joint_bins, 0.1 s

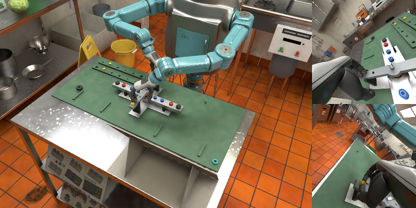R joints 82 42 -78 117 81 -58 -2, 426 -55 99, 4 2 -100, 25 97 3, 3, tips 18 33 106, 19 58 108, 7 45 63. L joints 90 6 -78 51 89 -58 -19, 625 -30 109, 1 -1 -100, -50 87 -1, 48, tips 15 -15 124, 21 -78 126, 4 -79 125. Torso joints 309. Base. Camera 1410 473 978, -63 -34 -70, -49 87 1

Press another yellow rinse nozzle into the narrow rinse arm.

126 128 127 128 126 129 128 0 128 128 128 128 128 128 128 128 128 128 128 128 128 128 128 128 129 128 128 128 128 128 127 128 128 128 128 128 128 128
